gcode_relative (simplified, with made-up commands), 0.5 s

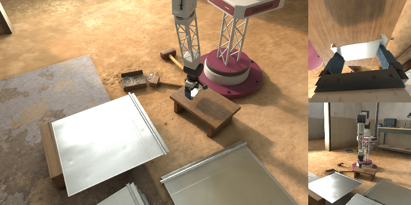R 456 222 208, 0 0 -100, 87 50 0, 91. Camera 1109 1221 1321, -25 -65 -71, -91 41 -6

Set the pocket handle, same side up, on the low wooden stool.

G91 G1 X-24.7 Y5.2 Z-37.4 A-0.2 B-0.1 C1.1 S86.6
